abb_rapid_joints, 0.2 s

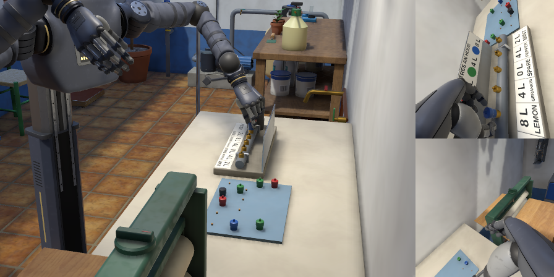R joints 69 62 -31 124 -115 91 -74, 527 -252 449, 43 61 -67, 76 -65 -11, 96, tips 15 -12 123, 21 106 124, 4 106 125, -13 107 122, -28 104 102. L joints 45 89 -73 118 48 -30 16, 454 396 90, 16 22 -96, -86 51 -2, 20, tips 15 -23 124, 15 -71 125, 6 -43 72, -10 -40 63, -21 -39 59. Torso joints 784. Base. Camera 1359 -1049 696, -56 74 -36, 80 61 1
T_ROB_R: MoveAbsJ [68.9,61.9,-30.8,123.7,-115.2,91.0,-73.6], vmax, fine, tool0;
T_ROB_R: g_MoveTo 96.0;
T_ROB_R: Set_thumb [14.9,-12.0,123.1];
T_ROB_R: Set_index [21.1,105.6,124.2];
T_ROB_R: Set_middle [3.9,106.3,125.3];
T_ROB_R: Set_ring [-12.6,106.7,121.6];
T_ROB_R: Set_little [-28.2,104.4,102.2];
T_ROB_L: MoveAbsJ [44.9,88.6,-72.6,118.2,47.6,-30.3,15.9], vmax, fine, tool0;
T_ROB_L: g_MoveTo 19.6;
T_ROB_L: Set_thumb [15.1,-22.5,124.4];
T_ROB_L: Set_index [15.2,-70.8,125.5];
T_ROB_L: Set_middle [6.4,-43.3,71.8];
T_ROB_L: Set_ring [-10.0,-40.0,63.3];
T_ROB_L: Set_little [-21.5,-39.1,58.7];
Set_torso [784.0];
Set_base [0.0,0.0,0.0];

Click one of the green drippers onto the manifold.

T_ROB_R: MoveAbsJ [68.9,62.0,-30.7,123.7,-115.2,91.0,-73.6], vmax, fine, tool0;
T_ROB_L: MoveAbsJ [46.0,89.8,-71.4,119.5,50.9,-31.8,13.8], vmax, fine, tool0;
T_ROB_L: g_MoveTo 18.9;
T_ROB_L: Set_thumb [14.8,-22.2,124.5];
T_ROB_L: Set_index [15.1,-70.3,125.5];
T_ROB_L: Set_middle [6.1,-43.3,74.1];
T_ROB_L: Set_ring [-10.0,-40.0,64.6];
T_ROB_L: Set_little [-21.0,-38.9,59.3];
Set_base [0.1,0.0,0.0];
